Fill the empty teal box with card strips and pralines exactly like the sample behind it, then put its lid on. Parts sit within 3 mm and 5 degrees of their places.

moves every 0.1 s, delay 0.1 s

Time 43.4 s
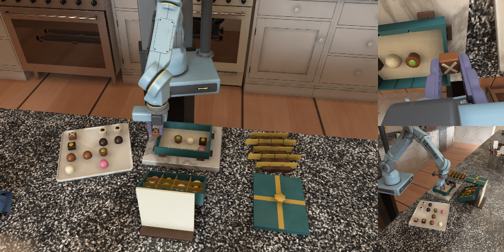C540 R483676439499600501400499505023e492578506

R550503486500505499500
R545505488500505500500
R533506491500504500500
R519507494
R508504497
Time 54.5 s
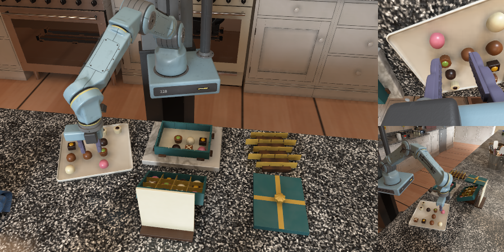C540 R430677421500600502401500488036e464598491

R457519491500494500500
R472521494500495500500
R485517497
R495509499499499500500
hold
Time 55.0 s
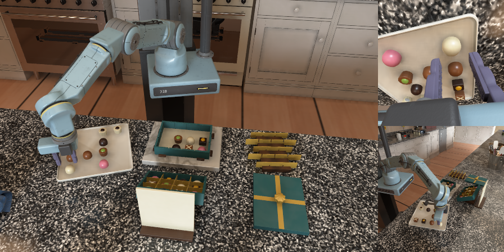C540 R414685417500600501402500480036e450614487

hold
hold
R500506499
R500513499
R500515500
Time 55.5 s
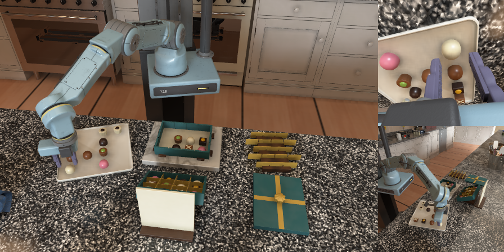C540 R414687417500600501402500480036e450614487

R500513500
R500508500
R499504500
R499502500
R500501500
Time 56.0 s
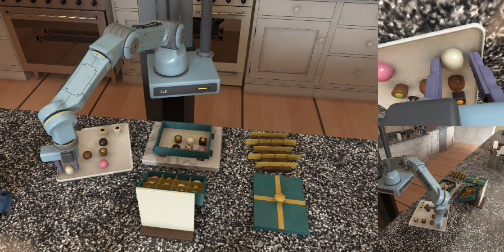C540 R413692417500600501402500480036e449617486

hold
R500499500500500500487
R500500500
hold
hold
hold
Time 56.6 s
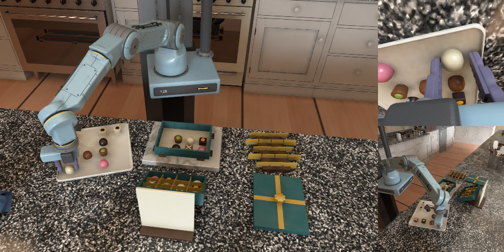C540 R414692417500600501402500480036e449617486

hold
hold
R500500500500500500492
hold
hold
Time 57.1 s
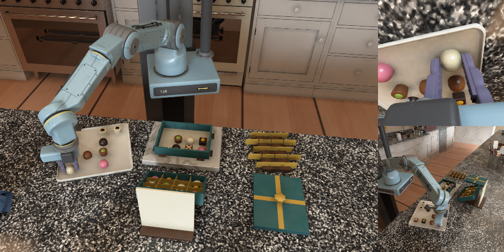C540 R414692417500600501402500480026e449617486

R500500500500500500504
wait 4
R500489500
R502477501
R513467505500502501500
R527467509501504500500
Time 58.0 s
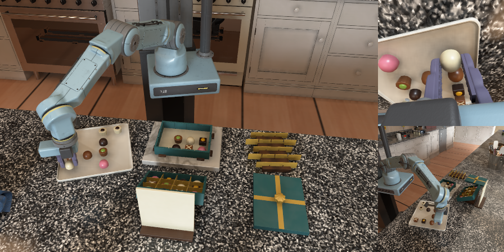C540 R414686418500600501402500480026e450615487

R538473512501504500500e531462510
R543484515500504500500
R548493516500505500500
R549498517500505500500
R549500517501504500500
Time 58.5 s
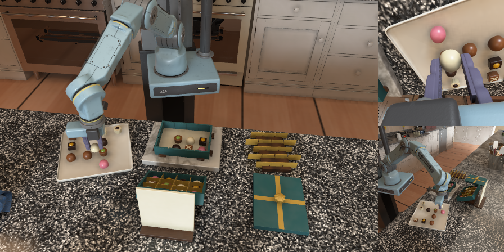C540 R437676425500600501401500489026e465595493

R549500517501504500500
R549499516500504500500
R550500516500504500500
R549500517500504500500
R549500517500505500500
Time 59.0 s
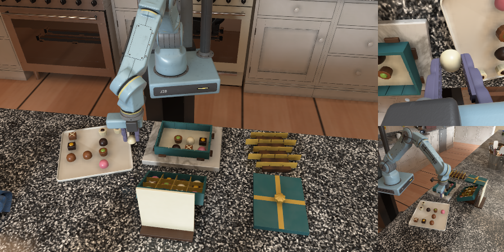C540 R464676434500600501400500497026e482583500

R548500516500505500500
R549500516501504499500
R550500517501504499500
R549499517500504500500
R549500517500504500500
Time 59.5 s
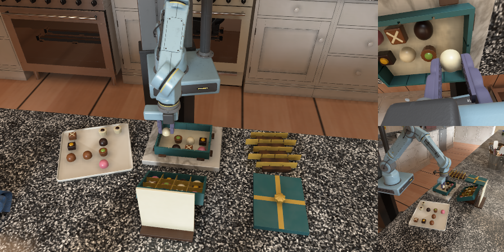C540 R491676443500600501400500505026e496577507

R549501516500504500500
R546503515500504500500
R541505514500504500500
R530506511501503500500
R518507506e513503503
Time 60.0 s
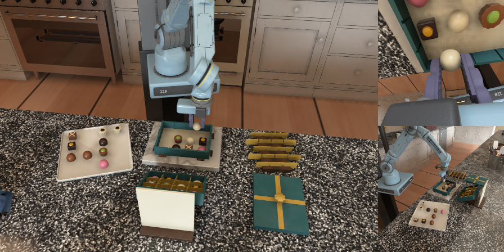C540 R515677451500600501401499513026e510575514

R507505502500501499500e507502501
hold
hold
hold
R499502500
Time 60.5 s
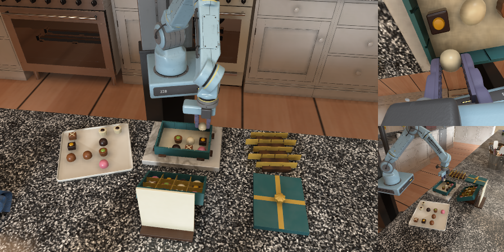C540 R518679452500600501401500514026e514576514

R498505500
R499508499
R500510499
R500512500
R500513500
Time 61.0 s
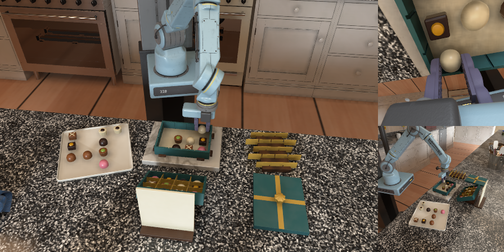C540 R518683452500600501401500514026e514577512

R500511500
R501507500
R501504500
R501503500500500501510
R500502500500500501506
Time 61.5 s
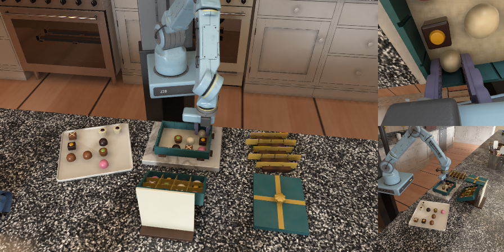C540 R518687452500600501401500514026e514580510

R500501500
hold
R500498500
R501489500
R498480500
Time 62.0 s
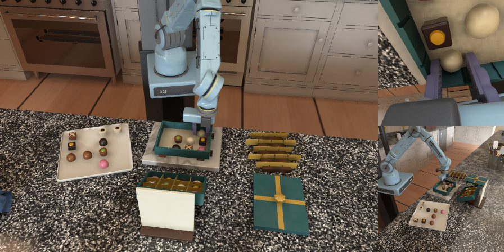C540 R518687452499600502401499514032e515580510

R480485503
R463497505
R471509504
R491516502
R505515500
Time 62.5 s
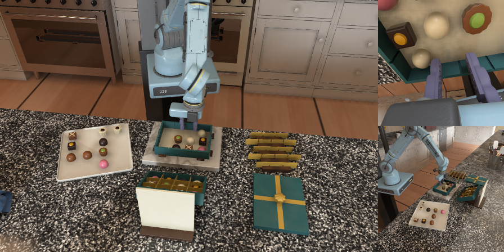C540 R507684453500600501401499514032e509576512

R508507499
R507501499
R505500499
hold
hold
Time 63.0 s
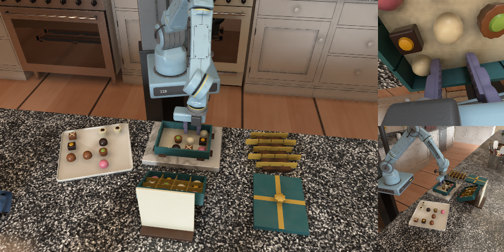C540 R510687453499600501401499514032e511578510

hold
R499498500
R498495500
R498487501
R496480500
R481479499500497500500
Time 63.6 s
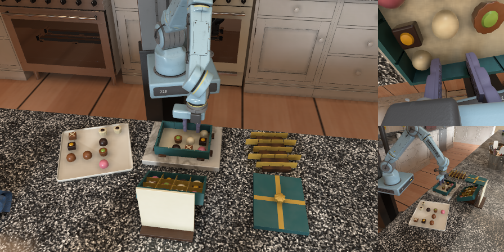C540 R510683453499600501401499514032e510577511

R462483497500495500504
R451489496500494499500
R449495496500493500500
R450499496500494500500
R449499496500494500500
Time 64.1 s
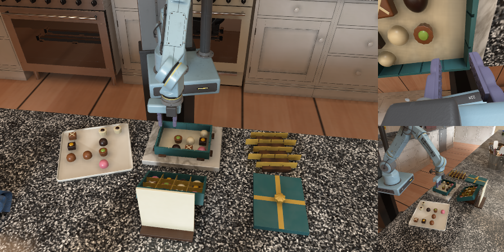C540 R487677451500600501400500504036e498572513

R449500496500494500500
R449500496500494500500
R448500496500494500500
R449500497500494500500
R449501496500494500500
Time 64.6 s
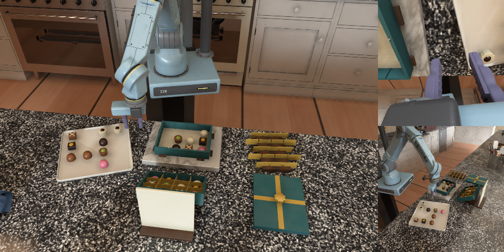C540 R459676450500600501400500493036e481574509

R450504496500494500500
R455512497500494500500
R463520497499494501500
R476520498499495501500e486514489
R488514499
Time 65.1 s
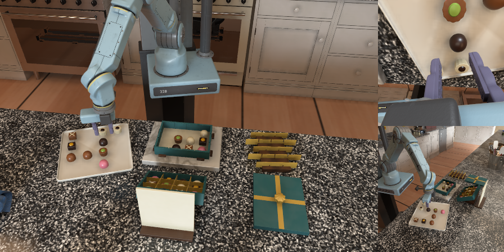C540 R436683448500600501402500481036e466580505

R496507500500499500500
hold
hold
hold
R500507500
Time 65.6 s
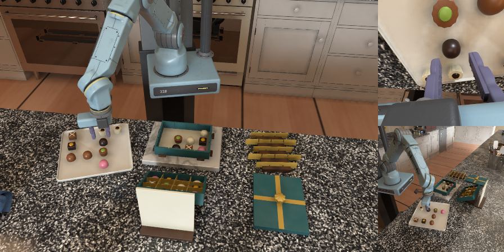C540 R434685448500600501402500479036e464583503

R499514500
R499516500
R500512500
R500508500
R499505500
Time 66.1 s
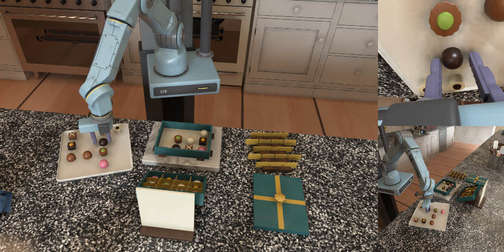C540 R434692448500600501402500479036e463586500

hold
R500500500
R500500499500500500487
hold
hold
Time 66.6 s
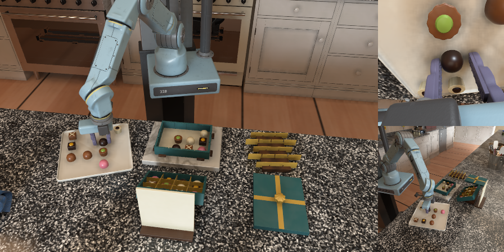C540 R433693448500600501402500479034e463586500

hold
R500500500500500500491
hold
hold
R501499500500500500504
hold
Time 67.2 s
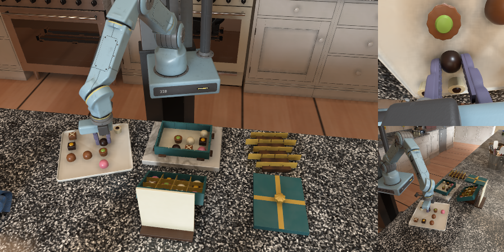C540 R433693448500600501402500479026e463586500

R500500500
hold
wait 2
R500489500
R502477501500501500500
R514467502499503500500
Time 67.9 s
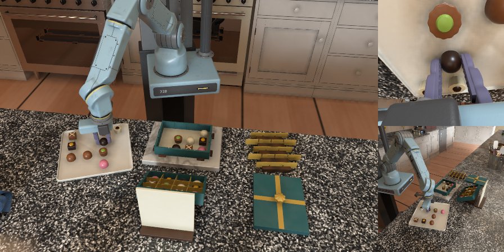C540 R434689448500600501402500480026e464584502

R528466502500505500500
R540473503500506500500
R547484503501507500500
R550493503501507500500
R551498503500506500500
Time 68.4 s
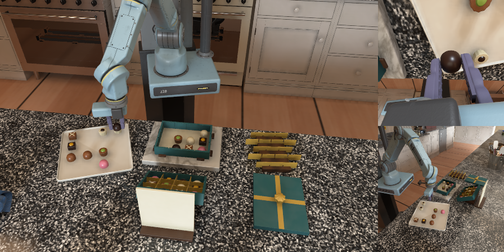C540 R450676449500600501401500489026e475575508

R552500504500506500500
R552500504500506500500
R552500504500506500500
R552500504500506500500
R551500503500506499500
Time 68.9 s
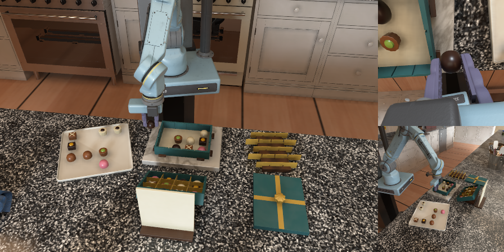C540 R481676451499600501400499502026e494572513

R551501504500506499500
R549503504501506500500e530503505
R544505503501505500500e529505503
R532507502500503500500e519505501
R519507502500502500500
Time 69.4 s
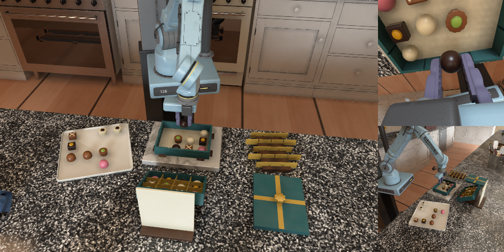C540 R505677453500600501401499512026e506573514

R508504501
R502501499
hold
hold
R499503500
R498505501
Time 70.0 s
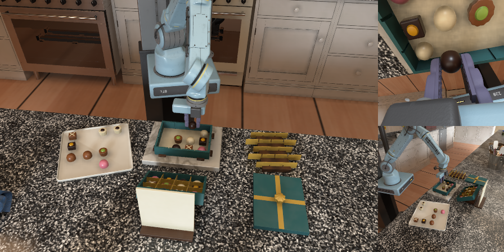C540 R510679453500600502401499514026e509574514

R499508501
R500510500
R500512500
R500513500
R500511500
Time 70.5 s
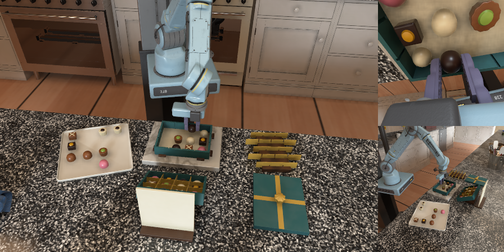C540 R509684453500600502401499514026e510577511

R501508500
R501505500
R501503500500500500510
R500501500499500500506
hold
